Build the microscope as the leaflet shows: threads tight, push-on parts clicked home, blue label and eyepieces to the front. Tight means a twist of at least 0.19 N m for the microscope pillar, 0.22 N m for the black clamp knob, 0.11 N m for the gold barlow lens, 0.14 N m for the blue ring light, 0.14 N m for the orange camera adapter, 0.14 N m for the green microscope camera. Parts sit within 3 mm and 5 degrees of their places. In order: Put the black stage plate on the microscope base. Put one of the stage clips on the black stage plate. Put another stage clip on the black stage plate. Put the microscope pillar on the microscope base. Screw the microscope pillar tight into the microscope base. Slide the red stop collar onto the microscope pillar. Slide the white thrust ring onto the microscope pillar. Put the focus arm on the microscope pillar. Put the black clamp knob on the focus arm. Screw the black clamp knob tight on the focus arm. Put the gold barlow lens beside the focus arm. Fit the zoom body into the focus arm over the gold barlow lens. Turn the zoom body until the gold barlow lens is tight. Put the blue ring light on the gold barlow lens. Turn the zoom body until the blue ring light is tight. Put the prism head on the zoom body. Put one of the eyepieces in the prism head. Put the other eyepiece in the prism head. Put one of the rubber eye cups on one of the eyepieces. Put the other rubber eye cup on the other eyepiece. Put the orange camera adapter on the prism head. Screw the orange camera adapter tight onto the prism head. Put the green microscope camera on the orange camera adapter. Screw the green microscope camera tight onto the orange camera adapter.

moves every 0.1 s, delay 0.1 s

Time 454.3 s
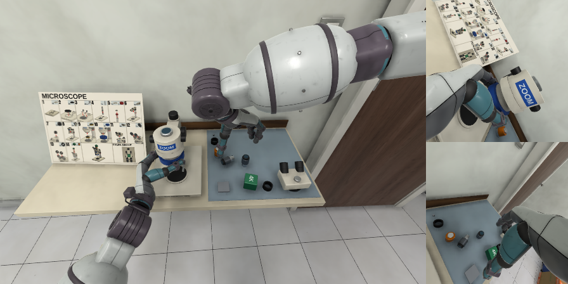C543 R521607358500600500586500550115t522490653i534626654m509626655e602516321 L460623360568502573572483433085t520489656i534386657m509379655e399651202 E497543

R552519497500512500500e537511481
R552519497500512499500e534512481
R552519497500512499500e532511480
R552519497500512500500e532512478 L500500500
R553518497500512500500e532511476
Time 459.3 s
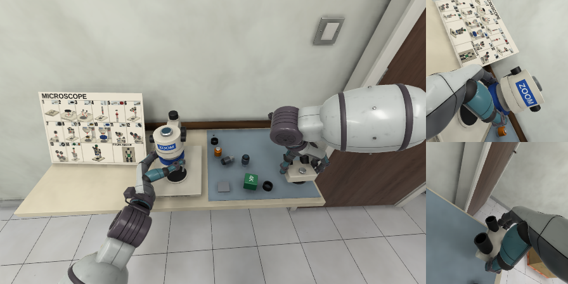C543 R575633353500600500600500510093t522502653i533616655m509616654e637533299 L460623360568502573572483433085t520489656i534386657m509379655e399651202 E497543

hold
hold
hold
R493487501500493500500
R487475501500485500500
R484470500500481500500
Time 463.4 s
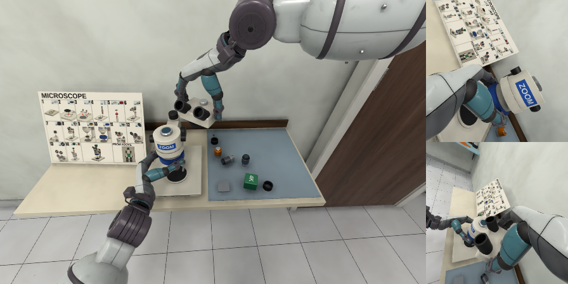C543 R487573359500600501413499549093t521502653i534616655m509616654e619508308 L460622359568502573572483433085t520489656i534386657m509379655e400651202 E497543

R469503502500481500500e474512520
R469503502500482500500e473515520 L500500500500501500500
R469504502500482500500e472518520
R469503502500482501500e470517519
R469505502499482501500e469517518
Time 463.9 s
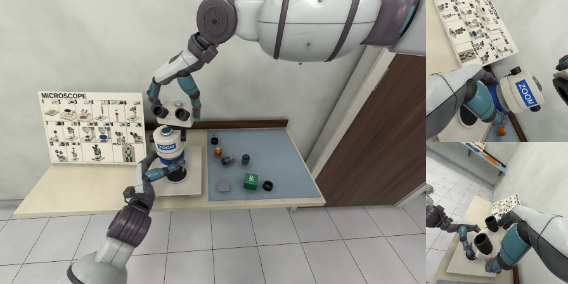C543 R470576360499600501401499516093t521502653i534616655m509616654e604515319 L460622359568502573572484433085t520489656i534386657m509379655e399651202 E497543

R472508501499484500500e471519516
R482513501500490500500e482514510
R493518500500496500500e492513505
R500511500e500507501
R501504500e501502500
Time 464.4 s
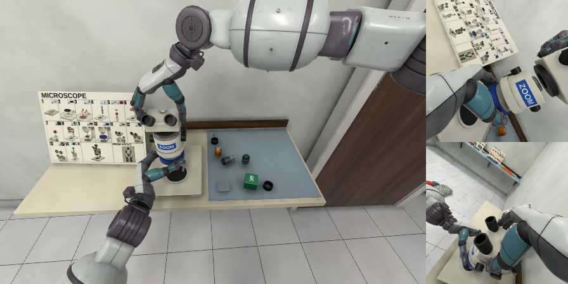C543 R460583361499600500400499496093t521502653i534616655m509616654e592524326 L460622359568502573572484433085t520489656i534386657m509379655e399651202 E497543

R500499500e500500500
Re500500500
hold
hold
R501499499499500500500
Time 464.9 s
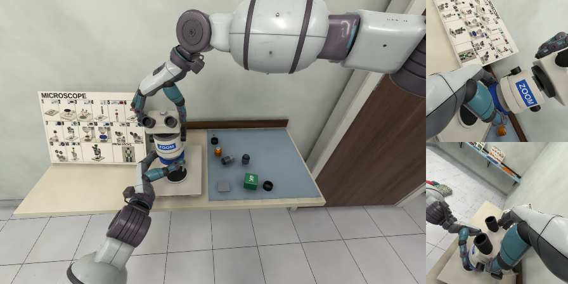C543 R460583361499600500400499497093t521502653i534616655m509616654e592525326 L460622359568502573572484433085t520489656i534386657m509379655e399651202 E497543

hold
R500500500499500501500
R500501500
R500502500
R500502500
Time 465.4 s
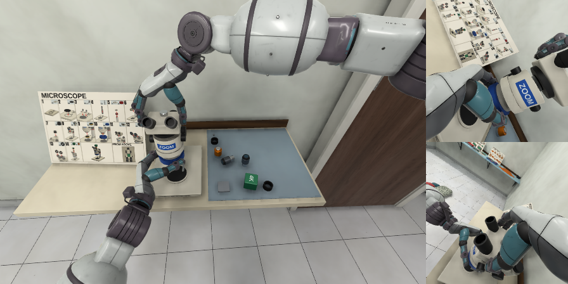C543 R460584361498600498400498497093t521502653i534616655m509616654e592526326 L460622359568502573572484433085t520489656i534386657m509379655e399651202 E497543

R500502500
R500501500t503538497i498481501
R500501500
hold
hold
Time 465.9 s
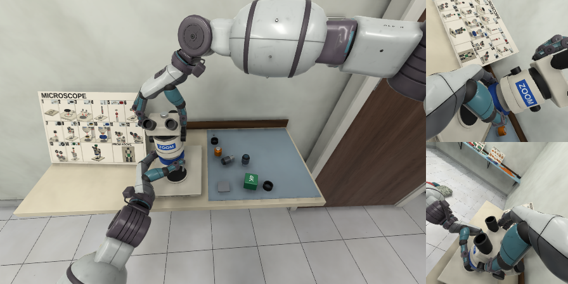C543 R460585361498600498400498497093t522502653i533616655m509616654e592527326 L460622359569502573572484433085t520489656i534386657m509379655e399651202 E497543

R500501499
R500503499
R500504500
R500503500
R500505500
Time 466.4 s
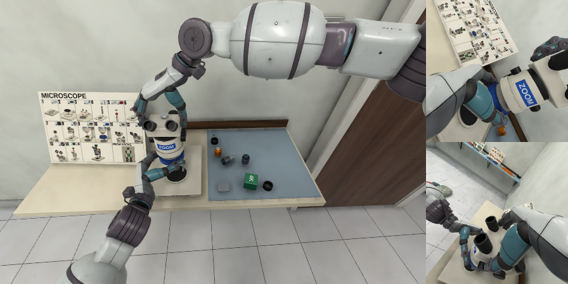C543 R460587361498600499400498497093t522502653i533616655m509616654e592527327 L460622359569502573572484433085t520489656i534386657m509379655e398651202 E497543

R500506500e500500500
hold
hold
R500502500
R500499499
R499498499
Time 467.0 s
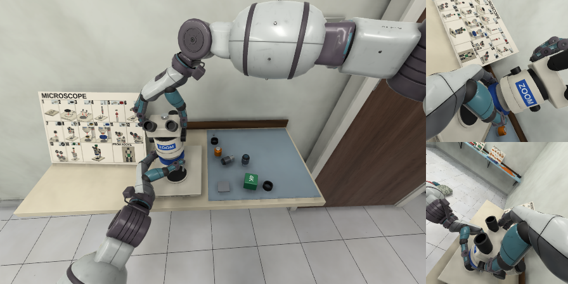C543 R460587361499600499400499497093t522502653i533616655m509616654e592527327 L460622360569502573572484433085t520488656i534386657m509379655e399651202 E497543

R499497499
Rt501538498
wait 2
R500498499t500519500i500490501m500491500
Rt501500500i500501500m500501500
R500498500
Rt501500500i500501500
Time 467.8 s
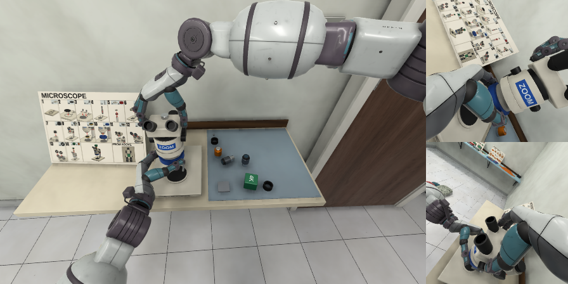C543 R460587361498600498400498497097t522500653i533617655m509617654e592527326 L460622359569502573572484433085t520489656i534386657m509379655e399651202 E497543

Rt500501500i500501500m500501500
Rt500500501i500501500
Rt500496500i500505500m500505500
Rt500491500m500508500
R500500500i500505501
Rt499496500i501504500
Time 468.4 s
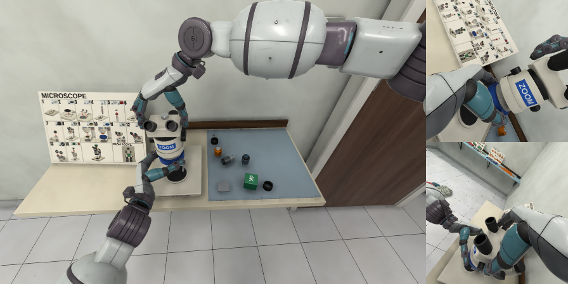C543 R460586361498600498400498497108t522494653i533622655m509622654e592527327 L460622359569502573572484433085t520488656i534386657m509379655e399651202 E497543

hold
Rt500501500i501500500
hold
hold
R500493500
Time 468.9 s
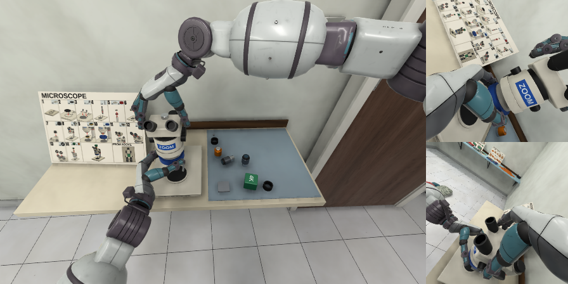C543 R460586361498600498400498497114t522491653i534625655m509626654e592527327 L460622359569502573572484433085t520488656i534386657m509379655e399651202 E497543

R500482500
R500475499e498486499
R500474499e498484498
R500480500
R500490500
